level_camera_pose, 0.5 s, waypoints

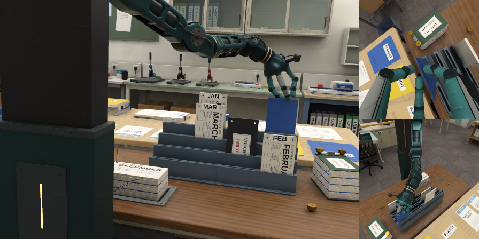R 399 154 1325, 46 89 -4, -86 43 -28, 22, tips 0 -20 152, 17 10 152, -16 9 152. Base. Camera 461, 1 19 98, 100 -4 0
R600539581546589496414543472022t500500500i500500500m500500500 B500500500

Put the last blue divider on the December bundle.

R599543582546589496414543472023m500500499
